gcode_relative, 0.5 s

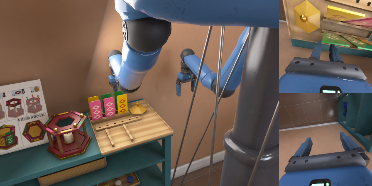R 554 -263 861, 0 0 -100, 0 100 0, 94. L 649 117 892, -5 0 -100, 5 100 0, 30. Base. Camera -410 458 1450, 82 -36 -44, -42 -91 -5

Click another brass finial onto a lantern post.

T2 G91 G1 X-1.5 Y0.2 Z-26.9
